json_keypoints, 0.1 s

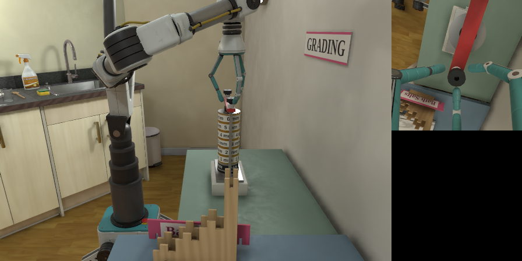R 479 -366 354, 1 0 -100, 97 -26 1, 46, tips 0 -30 199, 25 15 199, -25 14 199. Base. Camera 355 -1303 569, 0 95 -33, 100 -1 -2
{"arm": {"points": [478.3, -365.9, 473.6, 447.3, -357.2, 353.4, 511.0, -374.4, 353.8], "thumb": [0.0, -29.8, 199.5], "index": [25.4, 14.6, 199.3], "middle": [-25.3, 14.4, 199.1]}, "base": [0.0, 0.0, 0.000]}

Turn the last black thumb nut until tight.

{"arm": {"points": [479.0, -366.4, 473.2, 455.5, -370.9, 353.0, 503.7, -360.8, 353.3], "thumb": [0.0, -18.8, 199.5], "index": [16.4, 9.6, 199.2], "middle": [-16.3, 9.4, 199.1]}, "base": [0.1, 0.1, 0.000]}
